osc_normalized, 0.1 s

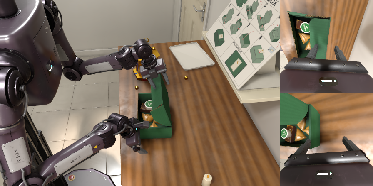R 425 -36 936, 45 24 -86, 1 -97 -26, 110. L 529 162 1083, 39 -2 -92, 92 -6 39, 56. Base. Camera 393 -677 1796, 3 74 -67, 100 -7 -4

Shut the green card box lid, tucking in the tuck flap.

[0.000, 0.000, 0.000, 0.000, 0.000, 0.000, -1.00, -0.001, 0.002, -0.005, 0.007, 0.008, 0.001, -0.03, 0.000, 0.000, 0.000]
